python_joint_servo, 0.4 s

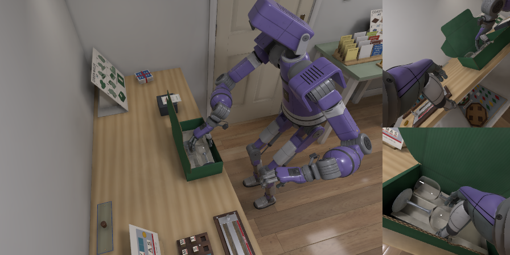R joints 71 11 -67 93 15 -83 75, 527 69 855, 1 14 -99, 100 -8 0, 76, tips 14 1 125, 24 91 126, 6 92 125, -11 43 55. L joints -14 31 53 123 88 -59 -40, 336 411 944, 39 -13 -91, -86 28 -42, 65, tips 15 -7 124, 21 -87 125, 4 -87 126, -13 -88 122. Torso joints 447. Base. Camera 778 842 1820, -17 -68 -71, -96 27 -2
right.servo_j([1.244, 0.189, -1.172, 1.619, 0.254, -1.448, 1.301])
right.gripper.move(0.076)
right.move_thumb(0.014, 0.001, 0.125)
right.move_index(0.024, 0.091, 0.126)
right.move_middle(0.006, 0.092, 0.125)
right.move_ring(-0.011, 0.043, 0.055)
left.servo_j([-0.243, 0.542, 0.924, 2.150, 1.543, -1.030, -0.704])
left.gripper.move(0.065)
left.move_thumb(0.015, -0.007, 0.124)
left.move_index(0.021, -0.087, 0.125)
left.move_middle(0.004, -0.087, 0.126)
left.move_ring(-0.013, -0.088, 0.122)
torso.move(0.447)
base.move(0.000, 0.000, 0.000)

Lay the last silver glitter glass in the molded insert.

right.servo_j([1.281, 0.192, -1.132, 1.684, 0.294, -1.534, 1.279])
right.gripper.move(0.078)
right.move_thumb(0.014, -0.001, 0.124)
left.move_thumb(0.015, -0.007, 0.125)
left.move_ring(-0.012, -0.088, 0.122)
